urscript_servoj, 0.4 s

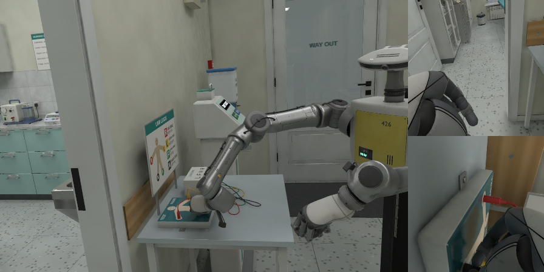R joints 90 27 -121 50 -112 91 -122, 704 -340 47, -45 -72 -52, 85 -53 0, 0, tips 18 39 122, 19 61 123, 7 49 68, -11 47 60. L joints 82 83 -93 127 63 -29 75, 601 207 184, -9 -42 -90, -97 22 0, 10, tips 17 -32 123, 18 -70 124, 7 -47 80, -11 -43 71. Torso joints 656. Base. Camera 1111 829 652, -34 -91 -23, -93 37 -8
servoj([1.5682, 0.4683, -2.1117, 0.8803, -1.9544, 1.5919, -2.1347]) # right
rq_move(255) # right
set_thumb([0.018, 0.039, 0.122]) # right
set_index([0.019, 0.061, 0.123]) # right
set_middle([0.007, 0.049, 0.068]) # right
set_ring([-0.011, 0.047, 0.060]) # right
servoj([1.4327, 1.4419, -1.6179, 2.2202, 1.1070, -0.5063, 1.3017]) # left
rq_move(230) # left
set_thumb([0.017, -0.032, 0.123]) # left
set_index([0.018, -0.070, 0.124]) # left
set_middle([0.007, -0.047, 0.080]) # left
set_ring([-0.011, -0.043, 0.071]) # left
set_torso([0.656])
set_base([0.000, 0.000, 0.0000])

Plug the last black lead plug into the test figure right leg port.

servoj([1.5721, 0.4591, -2.1089, 0.8659, -1.9515, 1.5976, -2.1472]) # right
rq_move(246) # right
set_thumb([0.018, 0.036, 0.122]) # right
set_index([0.019, 0.065, 0.123]) # right
servoj([1.4320, 1.4442, -1.6174, 2.2224, 1.1052, -0.5055, 1.3025]) # left
set_index([0.018, -0.069, 0.124]) # left
set_ring([-0.011, -0.044, 0.070]) # left
set_base([0.000, 0.000, -0.0001])
